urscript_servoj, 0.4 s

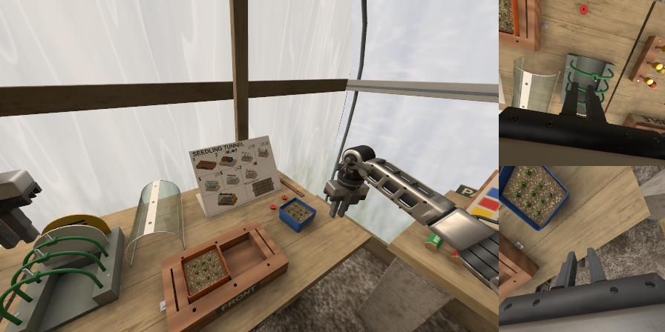R joints 49 51 -37 83 -116 104 21, 485 -372 147, 0 3 -100, -7 -100 -3, 20. L joints 131 71 -122 105 -76 93 -130, 401 370 292, 1 0 -100, -34 94 -1, 14. Torso joints 472. Base. Head -10 29. Camera 130 -15 558, 86 -14 -49, -17 -99 0
servoj([0.8565, 0.8817, -0.6468, 1.4478, -2.0253, 1.8090, 0.3722]) # right
rq_move(209) # right
servoj([2.2843, 1.2419, -2.1306, 1.8248, -1.3323, 1.6305, -2.2632]) # left
rq_move(223) # left
set_torso([0.472])
set_base([0.000, 0.000, 0.0000])
set_head([-0.1669, 0.5095])

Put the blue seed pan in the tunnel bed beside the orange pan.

servoj([0.8884, 0.7885, -0.6499, 1.3433, -2.0926, 1.7916, 0.6438]) # right
